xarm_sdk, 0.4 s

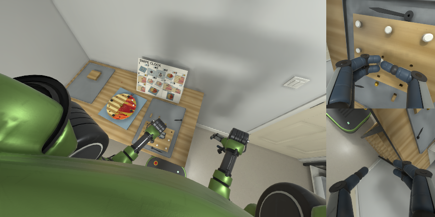R 384 -253 978, 24 35 -91, 52 74 42, 56, tips 0 -37 145, 12 36 147, -12 36 147. L 312 127 894, 3 -31 -95, -8 95 -31, 0, tips 0 8 129, 12 -8 131, -12 -8 131. Base. Camera 91 21 1828, 43 16 -89, 34 -94 0
right.set_servo_cartesian([384.4, -252.6, 977.7, 154.9, -0.1, 145.1])
right.set_gripper_position(375)
right.move_thumb(0.0, -36.8, 144.9)
right.move_index(11.5, 36.0, 146.7)
right.move_middle(-11.5, 36.0, 146.6)
left.set_servo_cartesian([311.5, 127.5, 893.8, -162.1, 0.0, -175.3])
left.set_gripper_position(0)
left.move_thumb(0.0, 8.5, 129.2)
left.move_index(11.5, -7.9, 131.0)
left.move_middle(-11.5, -8.0, 131.4)
base.move(0.0, 0.0, 0.0)

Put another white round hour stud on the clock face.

right.set_servo_cartesian([384.3, -252.5, 977.8, 154.8, -0.2, 145.1])
right.set_gripper_position(376)
right.move_thumb(0.0, -36.9, 144.9)
right.move_index(11.5, 36.4, 146.7)
left.set_servo_cartesian([313.9, 137.2, 916.8, -161.8, 0.1, -175.3])
left.move_thumb(0.0, 7.0, 128.5)
left.move_index(11.5, -6.2, 130.0)
left.move_middle(-11.5, -5.5, 130.3)
base.move(0.0, -0.1, 0.0)
